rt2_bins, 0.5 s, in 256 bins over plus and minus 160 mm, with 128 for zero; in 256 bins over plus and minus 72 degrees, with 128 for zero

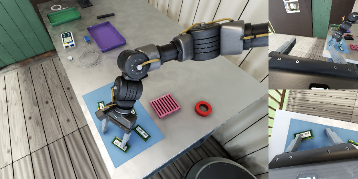R 679 -117 21, 24 44 -87, 87 -48 0, 83. L 510 231 232, 83 -55 -7, -55 -79 -26, 110. Camera 563 71 581, 9 -59 -80, -99 -12 -3

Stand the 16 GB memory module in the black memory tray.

0 109 141 136 128 128 132 63 128 128 128 128 128 128 0
